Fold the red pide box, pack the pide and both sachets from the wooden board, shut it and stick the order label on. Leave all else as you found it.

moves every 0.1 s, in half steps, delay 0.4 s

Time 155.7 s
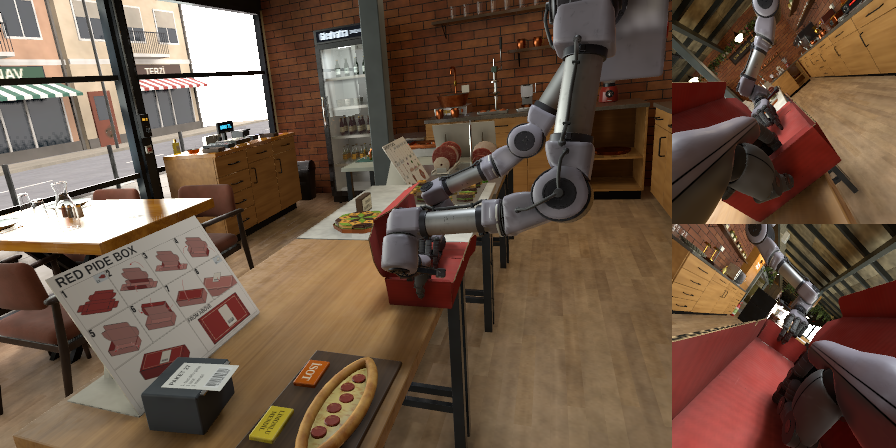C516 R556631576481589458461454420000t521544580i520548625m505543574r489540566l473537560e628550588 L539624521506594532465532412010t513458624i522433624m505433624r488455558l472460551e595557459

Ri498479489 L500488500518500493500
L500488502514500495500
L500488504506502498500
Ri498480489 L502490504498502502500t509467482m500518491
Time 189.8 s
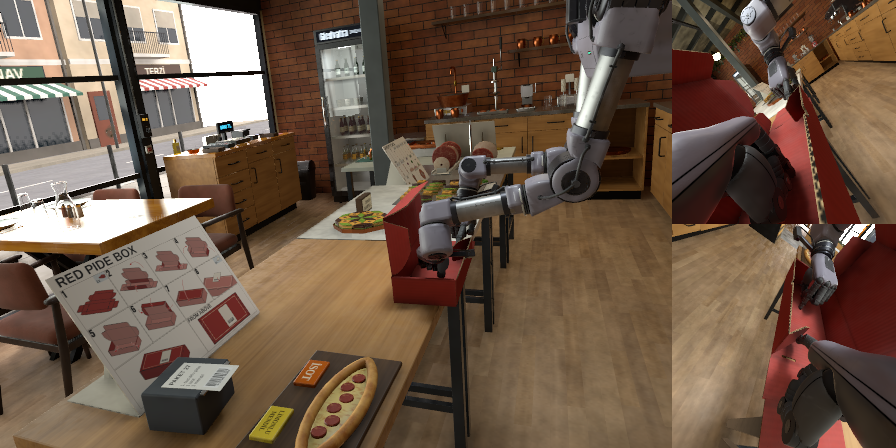C516 R591628616513598515434519428036t521544580i531647591m505543574r489540566l473537560e668561590 L557631557503595530488530405000t522456580i521450625m505456575r489460566l473463559e620559501

R481478578500482498500i500499501
R447490564500488498500i500500499
R426498557i500502497 Li501493502
R414502553500496500500i501504494
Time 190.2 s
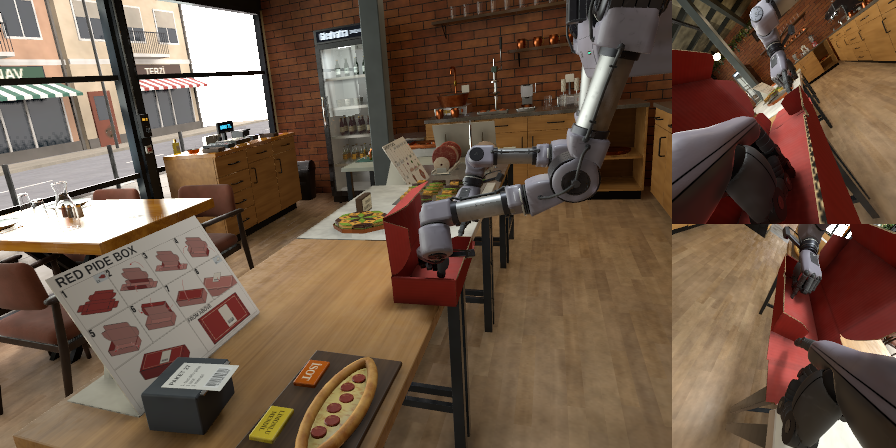C516 R600622632513598514431519430034t521544580i530644596m505543574r489540566l473537560e678561606 L557631557503595530488530405000t522456580i521451625m505456575r489460566l473463559e620559501

R411504550500496500500 Li501493502
R431502539
R466500521
hold
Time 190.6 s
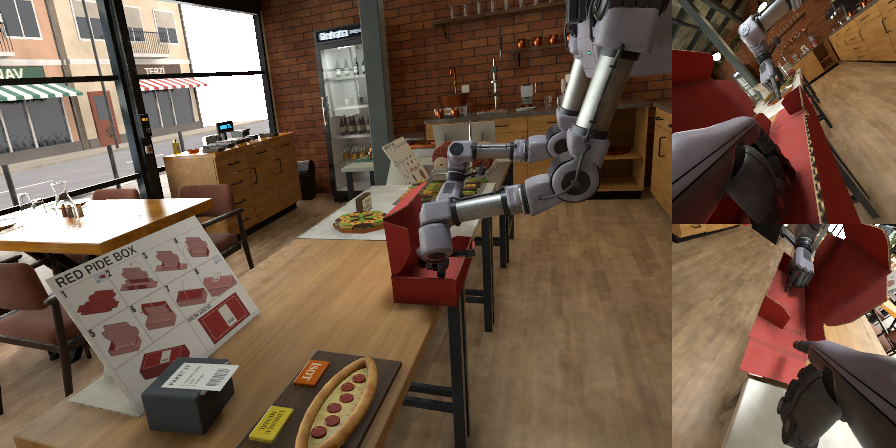C516 R587620646512598515437519425033t521544580i530642599m505543574r489540566l473537560e666558618 L557631557503595530488530405000t522456580i521451625m505456575r489460566l473463559e620559501

Li501494501
hold
hold
Li501493502
